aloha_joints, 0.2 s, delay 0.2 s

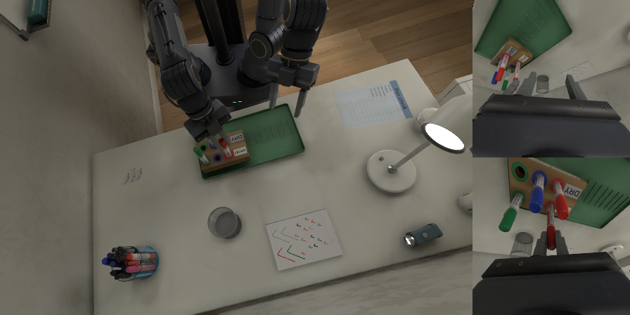R joints -71 45 -57 76 27 64 -24, 495 82 141, 28 24 -93, -65 76 0, 16. L joints 53 -16 45 101 8 60 -41, 422 256 201, 48 -17 -86, 44 89 7, 60. Torso joints 277. Base. Camera 776 246 774, -35 -18 -92, -6 98 -17
[0.928, -0.275, 0.779, 1.762, 0.132, 1.054, -0.719, 0.55, -1.242, 0.785, -0.988, 1.321, 0.466, 1.120, -0.424, 0.14, 0.277, 0.000, 0.000, 0.000]

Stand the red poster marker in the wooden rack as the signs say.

[0.927, -0.276, 0.775, 1.765, 0.134, 1.052, -0.723, 0.55, -1.254, 0.772, -0.989, 1.356, 0.467, 1.082, -0.432, 0.00, 0.277, 0.000, 0.000, 0.000]
